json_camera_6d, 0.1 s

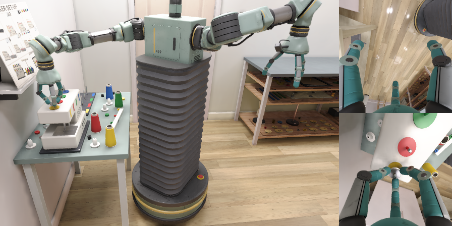R -508 -51 1051, -4 89 46, 100 1 6, 24, tips 0 -21 147, 17 10 147, -17 9 147. L 447 -140 914, -3 89 46, -85 -27 46, 142, tips 0 82 147, 71 -41 147, -71 -41 147. Base. Camera 698, 3 -89 -46
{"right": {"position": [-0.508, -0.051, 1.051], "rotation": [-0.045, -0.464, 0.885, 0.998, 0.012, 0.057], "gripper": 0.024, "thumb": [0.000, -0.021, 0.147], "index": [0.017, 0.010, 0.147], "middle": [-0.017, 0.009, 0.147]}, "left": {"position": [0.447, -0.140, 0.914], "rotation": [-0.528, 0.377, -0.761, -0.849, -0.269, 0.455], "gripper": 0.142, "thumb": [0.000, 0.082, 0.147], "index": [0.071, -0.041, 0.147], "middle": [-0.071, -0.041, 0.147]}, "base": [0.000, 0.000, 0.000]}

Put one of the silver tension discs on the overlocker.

{"right": {"position": [-0.508, -0.044, 1.055], "rotation": [-0.045, -0.464, 0.885, 0.998, 0.012, 0.057], "gripper": 0.009, "thumb": [0.000, -0.015, 0.144], "index": [0.011, 0.005, 0.144], "middle": [-0.011, 0.005, 0.144]}, "left": {"position": [0.447, -0.140, 0.914], "rotation": [-0.528, 0.377, -0.761, -0.849, -0.270, 0.455], "gripper": 0.142, "thumb": [0.000, 0.082, 0.147], "index": [0.071, -0.041, 0.147], "middle": [-0.071, -0.041, 0.147]}, "base": [0.000, 0.000, 0.000]}
